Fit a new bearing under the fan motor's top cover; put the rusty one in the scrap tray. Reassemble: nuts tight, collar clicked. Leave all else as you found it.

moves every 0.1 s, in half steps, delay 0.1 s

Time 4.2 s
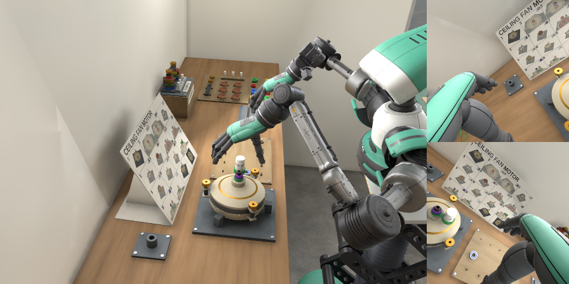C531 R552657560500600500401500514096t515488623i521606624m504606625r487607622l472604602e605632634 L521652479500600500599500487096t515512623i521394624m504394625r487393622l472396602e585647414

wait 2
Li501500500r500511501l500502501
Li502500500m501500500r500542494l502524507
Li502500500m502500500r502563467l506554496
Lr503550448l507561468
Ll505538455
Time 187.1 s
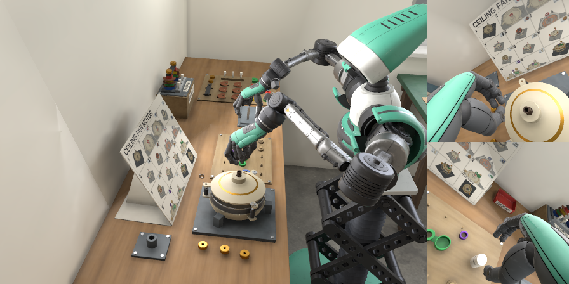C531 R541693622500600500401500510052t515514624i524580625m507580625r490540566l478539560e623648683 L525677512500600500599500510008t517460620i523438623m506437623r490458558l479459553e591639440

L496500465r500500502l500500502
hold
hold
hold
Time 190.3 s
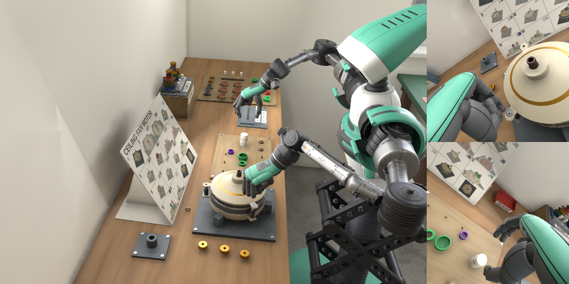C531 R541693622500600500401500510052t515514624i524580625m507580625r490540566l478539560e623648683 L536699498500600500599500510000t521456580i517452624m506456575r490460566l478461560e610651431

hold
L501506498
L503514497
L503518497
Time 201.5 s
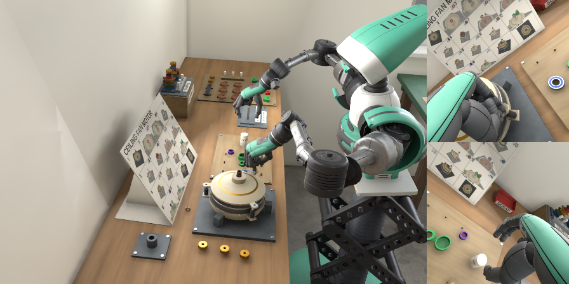C531 R541693622500600500401500510052t515514624i524580625m507580625r490540566l478539560e623649683 L541704543500600499599500489000t521456580i517452625m506456575r490460566l478461560e571645455

L503486497
L505482494
L505482494
L504484495
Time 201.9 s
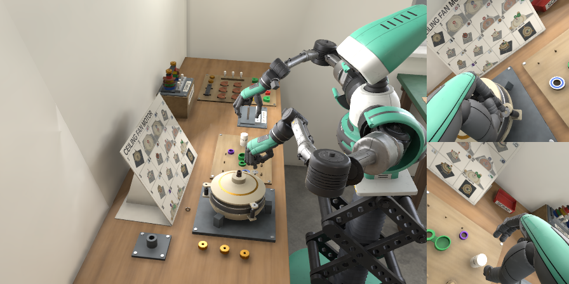C531 R541693622500600500401500510052t515514624i524580625m507580625r490540566l478539560e623649683 L541701542500600499599500489000t521456580i517452625m506456575r490460566l478461560e572644455

hold
hold
hold
hold
L511500493
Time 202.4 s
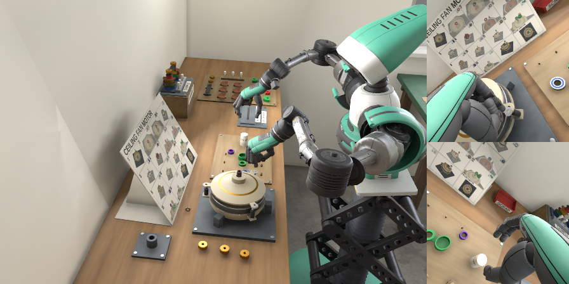C531 R541693622500600500401500510052t515514624i524580625m507580625r490540566l478539560e623649683 L542700541500600499599500489000t521456580i517452625m506456575r490460566l478461560e573644454

L517502489
L520504485
L519506487
L512514492
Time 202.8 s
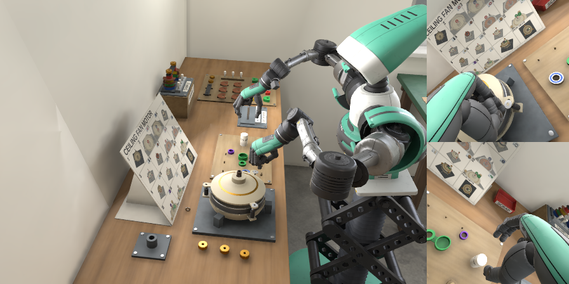C531 R541693622500600500401500510052t515514624i524580625m507580625r490540566l478539560e623649683 L545700539500600499599500489000t521456580i517452625m506456575r490460566l478461560e575644452

L504520498
L500518500
L497512500
L497508500
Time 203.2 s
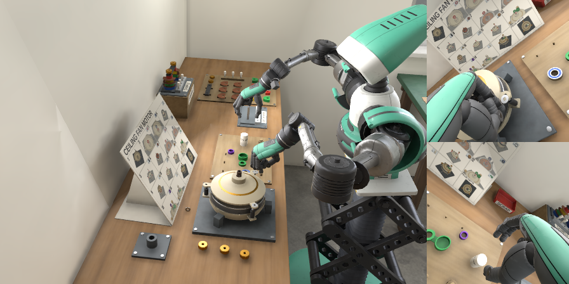C531 R541693622500600500401500510052t515514624i524580625m507580625r490540566l478539560e623649683 L546704539500600499599500489000t521456580i517452625m506456575r490460566l478461560e575646451

L499504502
L497502503
L496500505
L496500505
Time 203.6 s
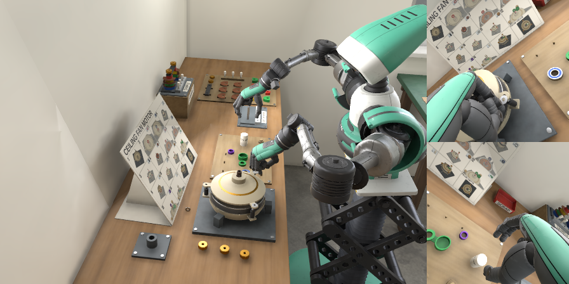C531 R541693622500600500401500510052t515514624i524580625m507580625r490540566l478539560e623649683 L545705539500600499599500489000t521456580i517452625m506456575r490460566l478461560e575647451

L496500502
hold
L500498500
hold
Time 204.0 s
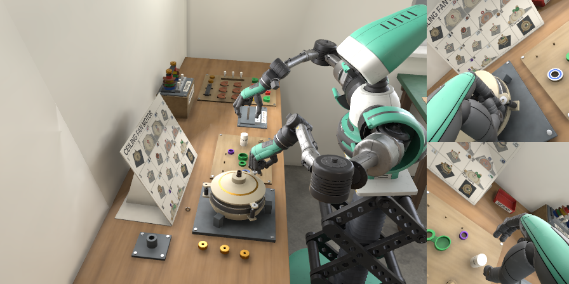C531 R541693622500600500401500510052t515514624i524580625m507580625r490540566l478539560e623649683 L545705539500600499599500489000t521456580i517452625m506456575r490460566l478461560e574647452

hold
L499500502
hold
L499500502
L499498502
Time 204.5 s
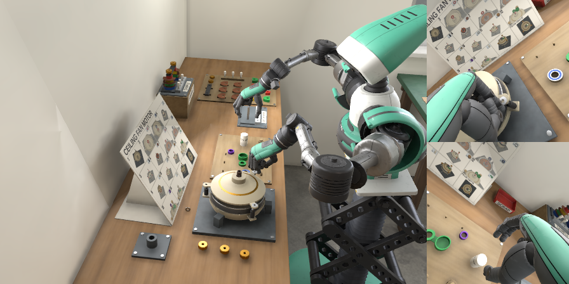C531 R541693622500600500401500510052t515514624i524580625m507580625r490540566l478539560e623649683 L545705540500600499599500489000t521456580i517452625m506456575r490460566l478461560e574647452

L497498503
hold
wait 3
L501498498
L501496498
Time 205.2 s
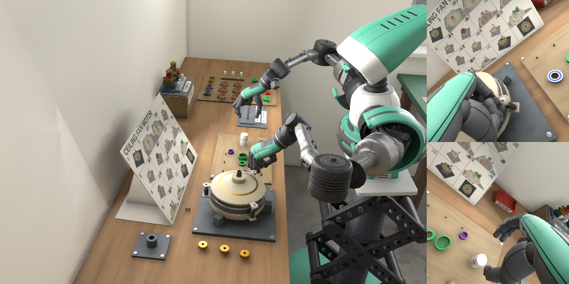C531 R541693622500600500401500510052t515514624i524580625m507580625r490540566l478539560e623649683 L544705540500600499599500489000t521456580i517452625m506456575r490460566l478461560e573647453

L501490498
L500484500e503486497
L495480503
L488478508
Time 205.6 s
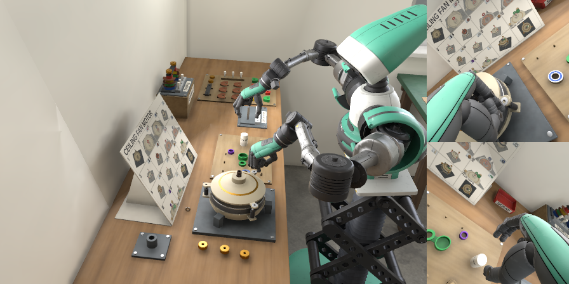C531 R541693622500600500401500510052t515514624i524580625m507580625r490540566l478539560e623649683 L544703540500600499599500489000t521456580i517452625m506456575r490460566l478461560e574645452

L487486510
L486492507
L492496504
hold
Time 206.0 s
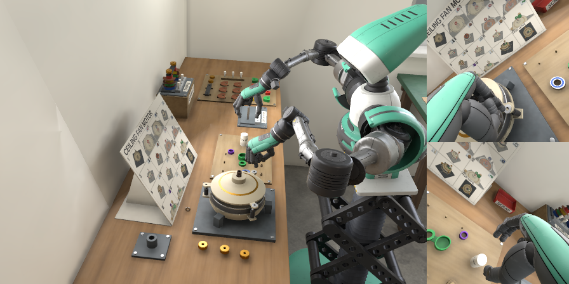C531 R541693622500600500401500510052t515514624i524580625m507580625r490540566l478539560e623648683 L541700541500600499599500489000t521456580i517452625m506456575r490460566l478461560e573644454

hold
hold
L500508500
L500516500
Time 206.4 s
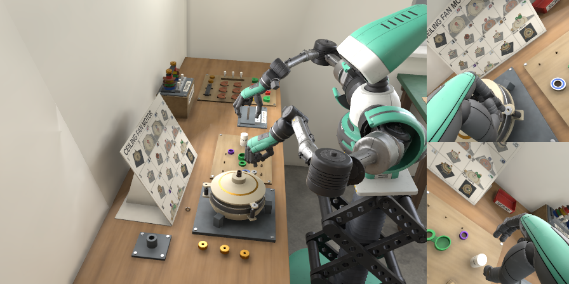C531 R541693622500600500401500510052t515514624i524580625m507580625r490540566l478539560e623648683 L541699542500600499599500489000t521456580i517452625m506456575r490460566l478461560e573644454

L500520500
L500516500
L502508501
hold
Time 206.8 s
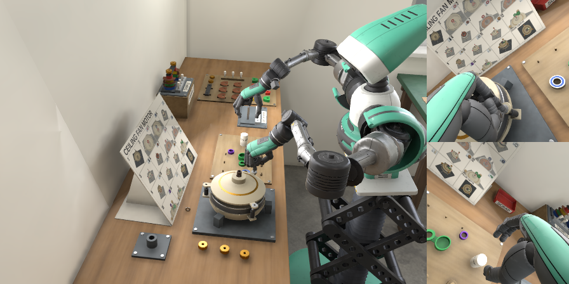C531 R541693622500600500401500510052t515514624i524580625m507580625r490540566l478539560e623648683 L541703542500600499599500489000t521456580i517452625m506456575r490460566l478461560e572645454

L500500500
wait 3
L500502500
L500504500
hold
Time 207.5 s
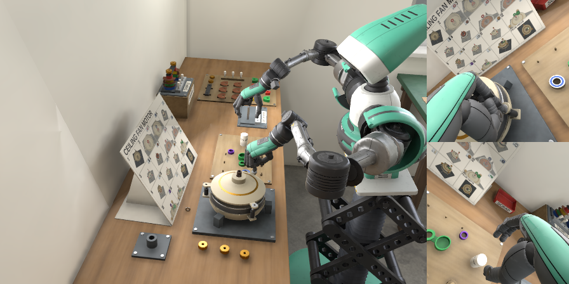C531 R541693622500600500401500510052t515514624i524580625m507580625r490540566l478539560e623648683 L541704542500600499599500489000t521456580i517452625m506456575r490460566l478461560e572646454

L501504498
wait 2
L502504501501500498500
hold
L499502502i500499500
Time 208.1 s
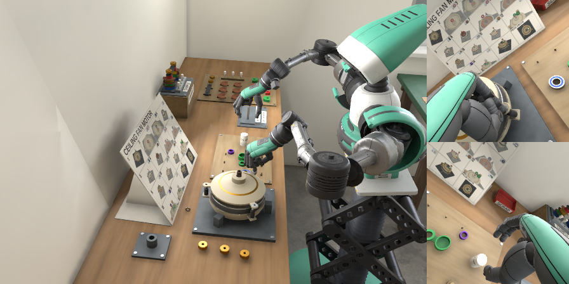C531 R541693622500600500401500510052t515514624i524580625m507580625r490540566l478539560e623648683 L541704542500600500599500489000t521456580i517453624m506456575r490460566l478461560e572646454

L499502502
L500502503
hold
Lt500499500
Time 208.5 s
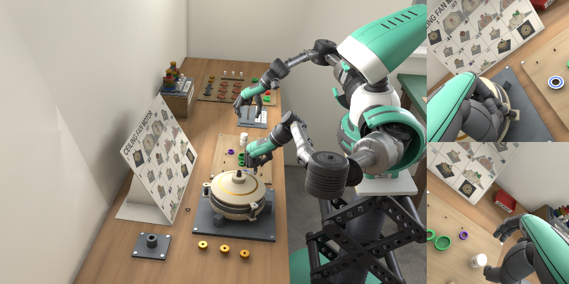C531 R541693622500600500401500510052t515514624i524580625m507580625r490540566l478539560e623648683 L541704542500600500599500489000t521457580i518455624m506456575r490460566l478461560e572646455

hold
hold
L499500502i499496501
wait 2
L498498499i499495502
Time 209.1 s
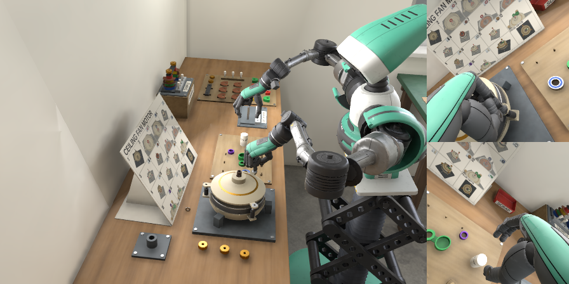C531 R541693622500600500401500510052t515514624i524580625m507580625r490540566l478539560e623648683 L541704543500600500599500489000t521456580i518455624m506456575r490460566l478461560e572646455

L498496499
L500494500i499495502
L500488500i500498501
L500482500i500501500
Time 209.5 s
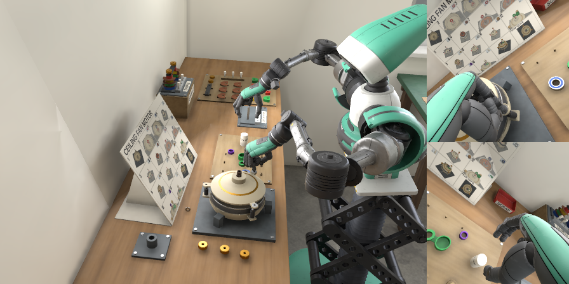C531 R541693622500600500401500510052t515514624i524580625m507580625r490540566l478539560e623648683 L541704542500600500599500489000t521456580i517451625m506456575r490460566l478461560e572646455

L500476500
L502476501i500502499
L500484500
hold
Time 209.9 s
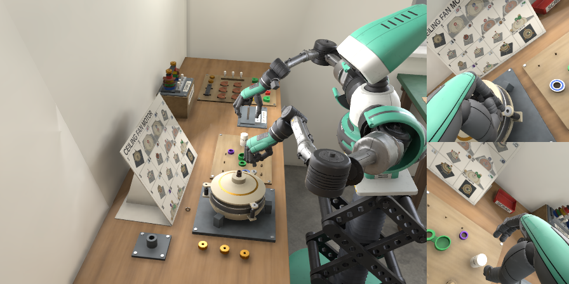C531 R541693622500600500401500510052t515514624i524580625m507580625r490540566l478539560e623648683 L541699543500600500599500489000t521456580i517452625m506456575r490460566l478461560e572644455

hold
hold
L500476500499498502500
L501450498499494502500
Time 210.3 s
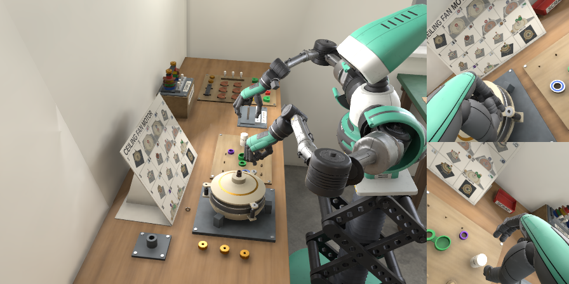C531 R541693622500600500401500510052t515514624i524580625m507580625r490540566l478539560e623648683 L541698542500600500599500489000t521456580i517452624m506456575r490460566l478461560e572644455

L496434492500488500500
L489430483500484500500e508468496
L474448463500482500500
L459474442500480500500
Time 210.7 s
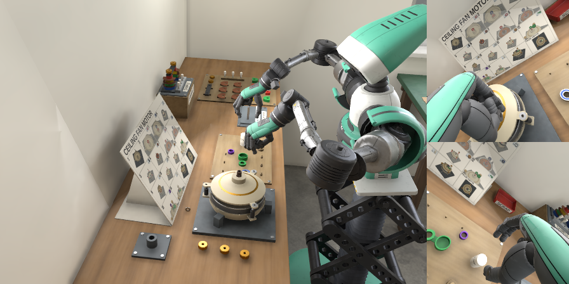C531 R541693622500600500401500510052t515514624i524580625m507580625r490540566l478539560e623649683 L539684540499600500600501498000t521456580i517452624m506456575r490460566l478461560e573639455

L453490432501482498500
L454498433500484500500
L461500444500488500500
L469500459500492500500
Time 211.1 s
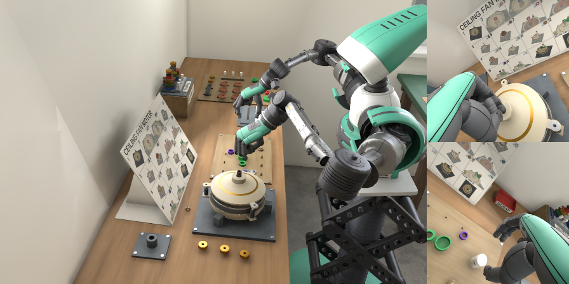C531 R541693622500600500401500510052t515514624i524580625m507580625r490540566l478539560e623649683 L529682526500600501599500512000t521456580i517452624m506456575r490460566l478461560e579640448

L485500477
L495500493
hold
hold
Li500502500
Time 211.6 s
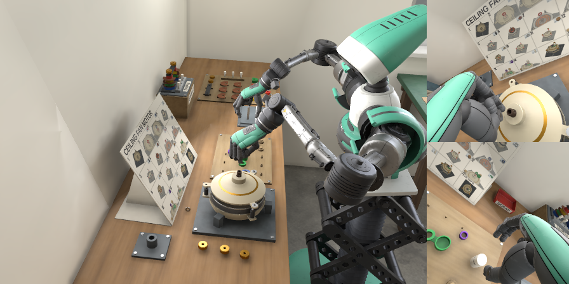C531 R541693622500600500401500510052t515514624i524580625m507580625r490540566l478539560e623649683 L526682521500600501599500514000t521456580i517452624m506456575r490460566l478461560e582642445

Lt499500508i499493502m500500504
Lt498507528i500475505m499496522
Lt496531542i502455503m499474543
Lt495553532i503457499m499448543l501500500
Lt496548514i505472497m501449526
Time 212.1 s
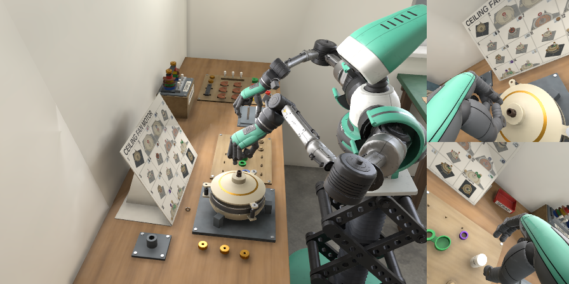C531 R541693622500600500401500510052t515514624i524580625m507580625r490540566l478539560e623649683 L526682521500600501599500514009t519463609i517427629m505451600r490460566l478461560e582642445

Lt498526501i502485496m501463507
Lt500509499i504489497m501482500
Lt500504499
hold
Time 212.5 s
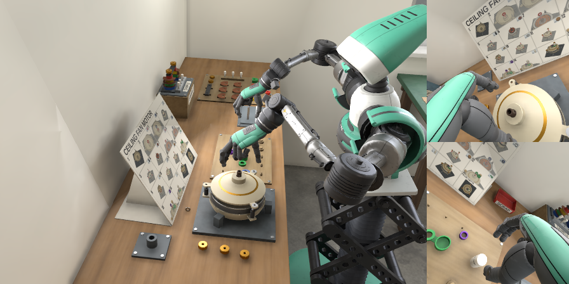C531 R541693622500600500401500510052t515514624i524580625m507580625r490540566l478539560e623649683 L526682521500600501599500514096t515510624i521399626m506396626r490460566l478462560e582642445

hold
L500518500t500493501i500503501m500503500
L500540500t500487501i500509501m500509500e500506500
L501552498t500484501i500511501m500512500
